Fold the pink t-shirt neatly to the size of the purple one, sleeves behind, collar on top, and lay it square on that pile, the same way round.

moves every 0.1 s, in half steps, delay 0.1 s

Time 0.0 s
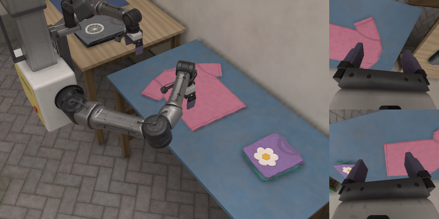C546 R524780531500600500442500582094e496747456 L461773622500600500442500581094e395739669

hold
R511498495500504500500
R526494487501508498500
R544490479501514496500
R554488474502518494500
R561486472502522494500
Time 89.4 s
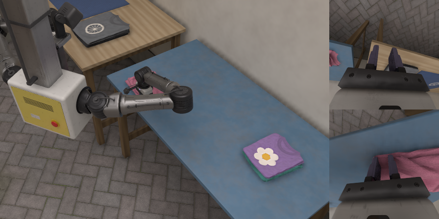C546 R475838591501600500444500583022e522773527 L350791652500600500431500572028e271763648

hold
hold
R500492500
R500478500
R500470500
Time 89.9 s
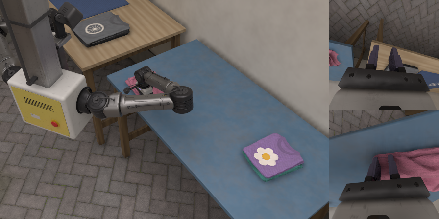C546 R475837591501600500445500583022e522773527 L350791652500600500431500572028e271763648

R502466501
R503464502
R507466505
R513464506
R519462511
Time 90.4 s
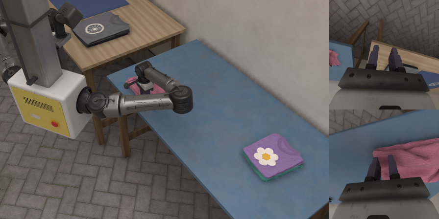C546 R476828592500600500444500583022e521771525 L350791652500600500431500572028e271763648

R531464519
R539466525
R545472526
R547480527
R545488526e498492506
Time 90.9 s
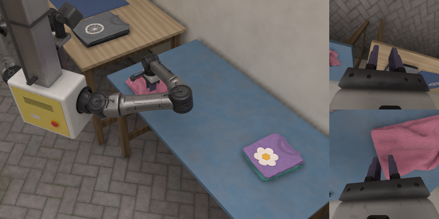C546 R485819597500600500445500583022e521769524 L350791652500600500431500572028e271763648

R542494527e499490504
R544498528
R546500529
R548498529
R548498529
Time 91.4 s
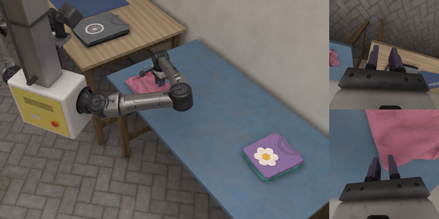C546 R497818604500600500444500583022e521768526 L350791652500600500431500572028e271763648

R550500530
R547500530
R531500519
hold
hold
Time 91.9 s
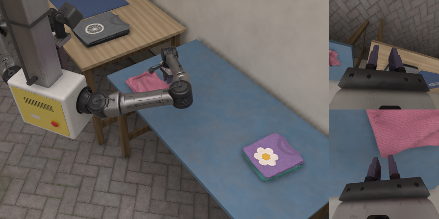C546 R508818610500600500444500583022e521768530 L350791652500600500431500572028e271763648

hold
hold
hold
R499500502
hold
hold
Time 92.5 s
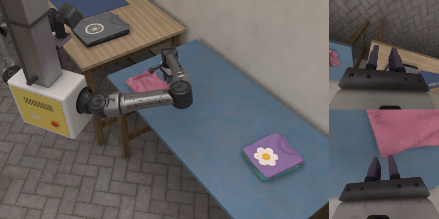C546 R507818610500600500444500583022e521768530 L350791652500600500431500572028e271763648

hold
R501512498
R503526499
R503534499
R503532499
R500532500e501504503
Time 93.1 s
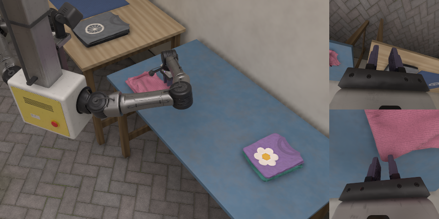C546 R508823610500600500445500583022e521769530 L350791652500600500431500572028e271763648

R501532503e500502507
R498532506e499500512
R497532508e500506510
R496530509
R497528508
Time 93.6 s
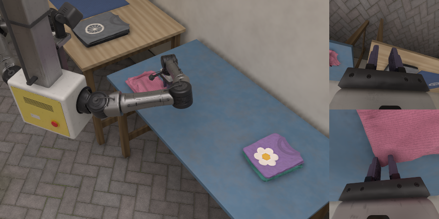C546 R507831611500600500445500583022e521770532 L350791652500600500431500572028e271763648

R497524505
R498522503
R499518502
R500516500
R500512500
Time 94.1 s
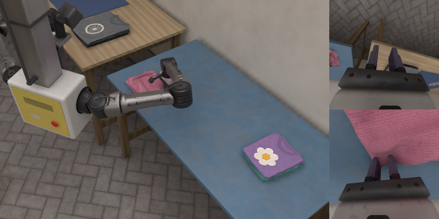C546 R507837612500600500445500583022e521772534 L350791652500600500431500572028e271763648

R500510500
R499508502
hold
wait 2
R498494499
R498480499
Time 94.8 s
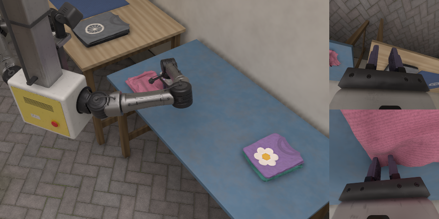C546 R507838612500600500445500583022e521773534 L350791652500600500431500572028e271763648

R498470499
R499464497
R499462497
R499462494
R493458485e499482480
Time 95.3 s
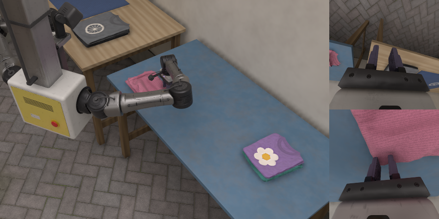C546 R507831612500600500445500583022e521771533 L350791652500600500431500572028e271763648

R486454471e500486468
R481454460
R479464454
R478476458
R479490464
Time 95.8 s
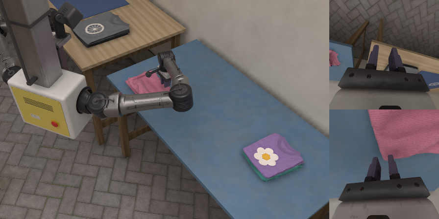C546 R503820604500600500444500583022e521769525 L350791652500600500431500572028e271763648

R480496466
R480498466
R480498469
R481498475
R487498484
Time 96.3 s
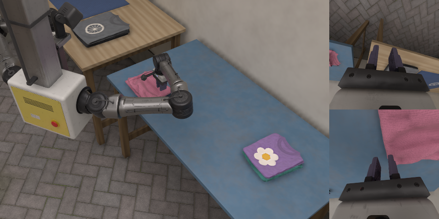C546 R498818595500600500444500583022e521772517 L350791652500600500431500572028e271763648

hold
hold
hold
R498520506505500503514
R495540511508500506500
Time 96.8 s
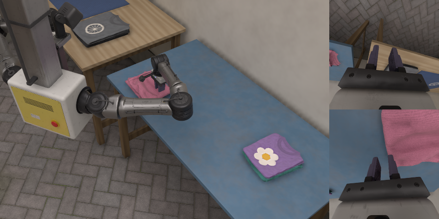C546 R496818593500600500445500583022e521772516 L350791652500600500431500572028e271763648

R494550513508500506500
R495546511510500507500
R496542509510500507500
R495540507508500506500
R497538505505500503500
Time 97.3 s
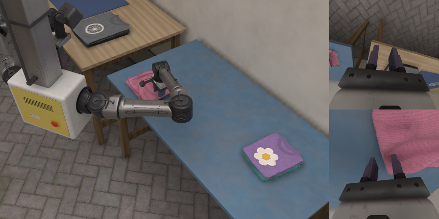C546 R495829596495600508445491583036e521776515 L350791652500600500431500572028e271763648

R498538503e501498503
R499534502e501498506
R501526503
R500520500
R500512500
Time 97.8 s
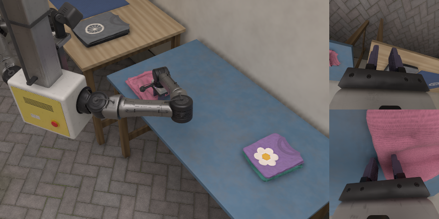C546 R494838597493599510445488583036e521777516 L350791652500600500431500572028e271763648

R500508500
R500506500
hold
hold
R498506499500500500464
hold
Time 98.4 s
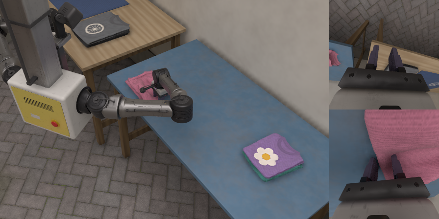C546 R494839597493599510445488583036e521777516 L350791652500600500431500572028e271763648

R499504497
hold
hold
hold
hold
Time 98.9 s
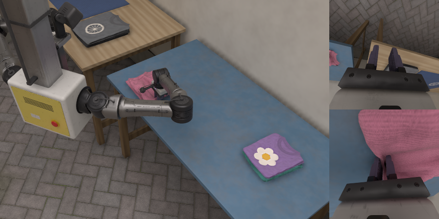C546 R494839597493599511445487582010e521777516 L350791652500600500431500572028e271763648

R499508497
hold
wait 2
R498498499497500501500
R497486501496500499500
R496476502
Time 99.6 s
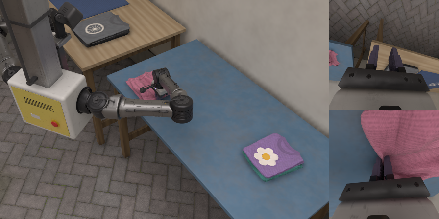C546 R494839597493599510445488583005e521777516 L350791652500600500431500572028e271763648

R498468503497500498500
R498462503495500497500
R498458503495500497500
R497460505497500498500
R497462505497500498500
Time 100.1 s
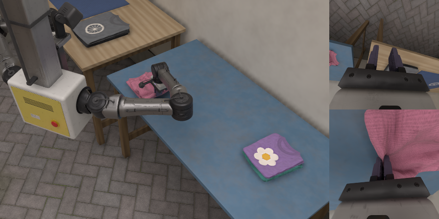C546 R493830598495600507445492583005e521775518 L350791652500600500431500572028e271763648

R498468503497500498500
R499474502497500498500
hold
hold
R500500500
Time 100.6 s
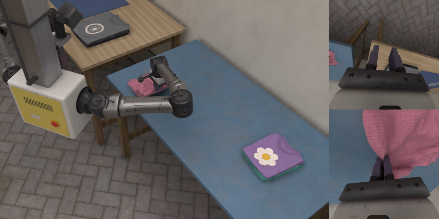C546 R493823599497600504445495583005e521772520 L350791652500600500431500572028e271763648

hold
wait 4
R494480508
R489460516498500499500e498472520
R491448520497500498500
R492450519
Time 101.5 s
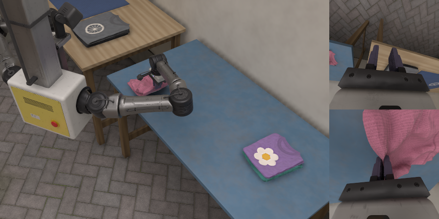C546 R492819600497600504445495583005e521770522 L350791652500600500431500572028e271763648

R494452515497500498500
R496452512
R500452510498500499500
R503452509498500499500
R504454508497500498500
